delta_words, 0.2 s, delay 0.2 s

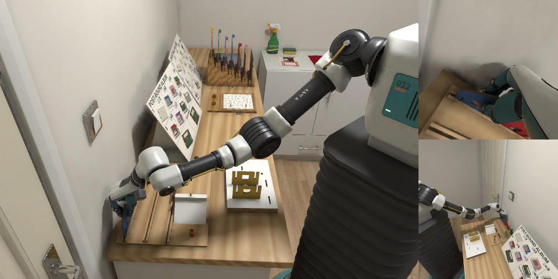R -257 741 661, 0 100 0, -100 0 5, 0, tips 15 38 124, 24 54 126, 6 53 126, -10 41 65, -22 39 59. Base. Camera 810, 0 57 82, 100 0 0

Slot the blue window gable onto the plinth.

R right 3 up 18 tipaway 0 close 1t501516495i499493497m499490495r500500496l501501496 B500500500
